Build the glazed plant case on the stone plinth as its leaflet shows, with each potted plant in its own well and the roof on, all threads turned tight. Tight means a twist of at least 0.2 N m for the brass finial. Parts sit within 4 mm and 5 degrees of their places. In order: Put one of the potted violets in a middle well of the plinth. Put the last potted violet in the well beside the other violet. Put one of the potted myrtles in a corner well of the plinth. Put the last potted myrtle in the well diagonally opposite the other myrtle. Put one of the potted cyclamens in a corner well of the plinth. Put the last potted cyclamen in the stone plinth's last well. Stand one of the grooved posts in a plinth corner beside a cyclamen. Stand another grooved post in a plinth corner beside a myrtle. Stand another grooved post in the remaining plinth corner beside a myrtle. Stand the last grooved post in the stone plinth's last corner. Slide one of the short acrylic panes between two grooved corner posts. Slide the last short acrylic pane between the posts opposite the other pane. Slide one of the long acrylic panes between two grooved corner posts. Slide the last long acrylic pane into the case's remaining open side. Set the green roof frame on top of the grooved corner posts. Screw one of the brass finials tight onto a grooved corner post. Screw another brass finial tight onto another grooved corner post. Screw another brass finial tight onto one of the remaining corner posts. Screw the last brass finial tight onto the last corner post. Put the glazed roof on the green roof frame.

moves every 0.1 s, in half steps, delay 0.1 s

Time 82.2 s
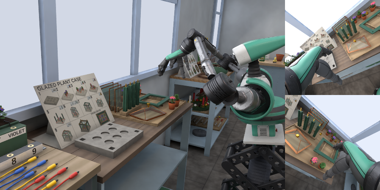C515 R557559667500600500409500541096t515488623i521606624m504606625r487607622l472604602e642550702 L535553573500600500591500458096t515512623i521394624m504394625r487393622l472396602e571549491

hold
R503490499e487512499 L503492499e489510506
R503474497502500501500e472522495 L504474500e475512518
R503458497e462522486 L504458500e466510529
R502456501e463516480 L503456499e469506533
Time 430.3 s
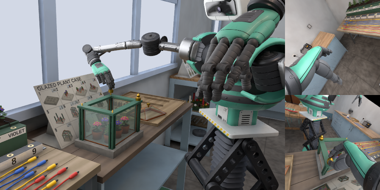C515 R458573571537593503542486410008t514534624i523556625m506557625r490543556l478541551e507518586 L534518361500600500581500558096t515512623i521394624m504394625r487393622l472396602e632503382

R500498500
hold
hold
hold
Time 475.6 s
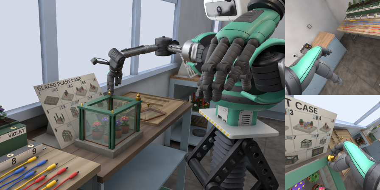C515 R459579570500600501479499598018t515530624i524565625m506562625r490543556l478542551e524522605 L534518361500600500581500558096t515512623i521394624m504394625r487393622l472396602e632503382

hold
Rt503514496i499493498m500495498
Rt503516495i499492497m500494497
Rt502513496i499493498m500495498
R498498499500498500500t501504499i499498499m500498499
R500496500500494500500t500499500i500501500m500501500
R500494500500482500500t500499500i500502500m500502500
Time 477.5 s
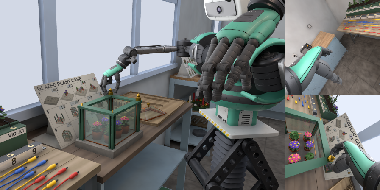C515 R459578570501600502411501454031t515524624i524570625m506570625r490540566l479539560e555524619 L534518361500600500581500558096t515512623i521394624m504394625r487393622l472396602e632503382

R498500499498396499500
R498500499498390499500
R498500499499388497500e415490469 Le502500501
R498500499499386497500
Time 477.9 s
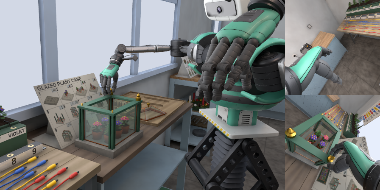C515 R458578570499600501464501407031t515524624i524570625m506570625r490541566l479539560e546524617 L534518361500600500581500558096t515512623i521394624m504394625r487393622l472396602e632503382

R498496499499384497500
R501500498499382497500
R501502498499382497500e407494431
R501504498501394498500
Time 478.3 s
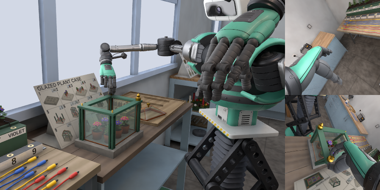C515 R458578570499600500542500409031t515524624i524570625m506570625r490541566l479539560e528522608 L534518361500600500581500558096t515512623i521394624m504394625r487393622l472396602e632503382

R501504498502432496500
hold
hold
hold
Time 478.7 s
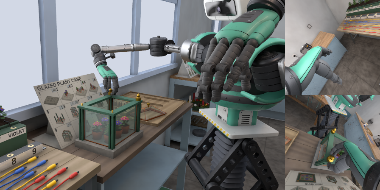C515 R458579570500600500574500433031t515524624i524570625m506570625r490541566l479539560e517521599 L534518361500600500581500558096t515512623i521394624m504394625r487393622l472396602e632503382

hold
hold
R501502498
R502502501
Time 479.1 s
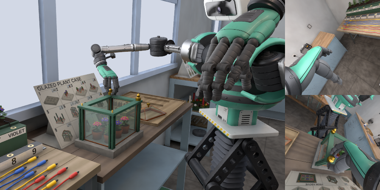C515 R458579570500600500574500433031t515524624i524570625m506570625r490541566l479539560e517521599 L534518361500600500581500558096t515512623i521394624m504394625r487393622l472396602e632503382

hold
hold
hold
hold
Rt500504500i500496500m500496500
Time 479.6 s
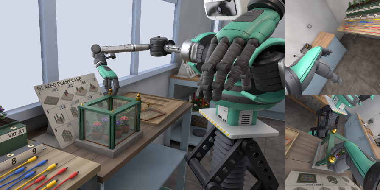C515 R458579570500600500574500432031t515524624i524570625m506570625r490541566l479539560e517522599 L534518361500600500581500558096t515512623i521394624m504394625r487393622l472396602e632503382

R501498498499504502500
R500498500499510502500t500504500i500496500m500496500
R500498500500520500500t500504500i500496500m500496500
R500500500500536500500i500496500m500496500
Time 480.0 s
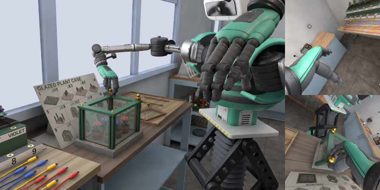C515 R458579570500600500571500429023t515528624i524566625m506566625r490541566l479539560e518522600 L534518361500600500581500558096t515512623i521394624m504394625r487393622l472396602e632503382

R502500501500554500500t500499500i500498500m500499500
R502500501500582500500t501507498i499498499m500498499r500500499l500500499
R502500501500608500500t502515495i499495498m500495497r500500497l500500497
R502500501499624502500t502520494i499492498m500493497
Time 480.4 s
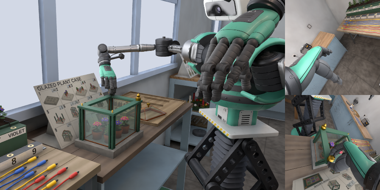C515 R458579570500600501533501406019t515529624i523564625m506563625r490541565l479539559e525522606 L534518361500600500581500558096t515512623i521394624m504394625r487393622l472396602e632503382

R504498502499626502500r500500497l501500497
R502498501499620502500t503517495i499490497m500492497r500500497l501501497
R501498498499614502500
R501498498499606502500i498490497r500500497l500500498
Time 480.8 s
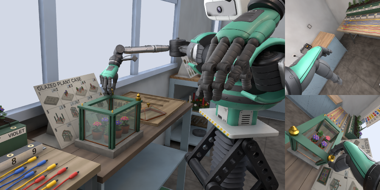C515 R459579571501600501452501412017t514531624i524564625m506563624r490540561l479540555e545523617 L534518361500600500581500558096t515512623i521394624m504394625r487393622l472396602e632503382

R501498498499602502500l500500498e553508513
R501498498501598503500r499501497l500500498
R501498498501598503500
R501498498501596503500
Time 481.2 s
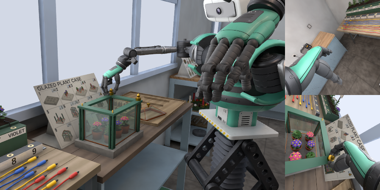C515 R459579570501600500407501464017t515531624i524564625m506562624r490541558l479540553e555524619 L534518361500600500581500558096t515512623i521394624m504394625r487393622l472396602e631504382

R499498497501602503500r500501498l500501499
R498498499502610501500
R498498499502618501500e414490473 Le501500498
R498498499502624501500t503518494r500501499l500501499
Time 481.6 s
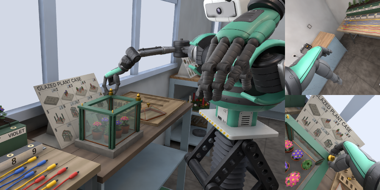C515 R459579570500600499406501534017t515531624i524564625m506562624r490542556l478541551e550524618 L534518361500600500581500558096t515512623i521394624m504394625r487393622l472396602e631504382

R497498501503626499500
R498500499503628499500e391488439
R501496498503606499500
R500496500503560499500
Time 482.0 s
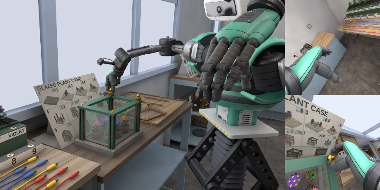C515 R459579570500600499464501593017t515531624i524564625m506562624r490543556l478542551e530522610 L534518361500600500581500558096t515512623i521394624m504394625r487393622l472396602e631503381

hold
Rt504515495i499492497m499495498
Rt503513496i499493498
Rt503512497m500496499
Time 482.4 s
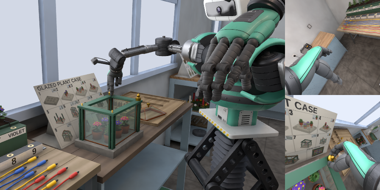C515 R459579570500600500479500598017t516531624i524564625m506562624r490543556l478542551e525522605 L534518361500600500581500558096t515512623i521394624m504394625r487393622l472396602e631504381

hold
hold
R498496499
hold
hold
